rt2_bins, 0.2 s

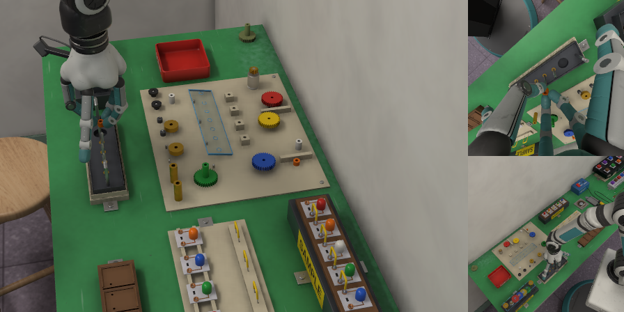R 416 52 96, 0 0 -100, 94 -33 0, 9, tips 0 -12 147, 105 -34 135, 7 10 147, -8 10 147, -106 -34 136. Base. Camera 64 -922 904, 41 63 -66, 85 -53 1

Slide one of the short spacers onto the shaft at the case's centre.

0 127 129 120 128 128 128 255 128 128 128 128 128 128 128 128 128 128 128 128 128 128 128 128 128 128
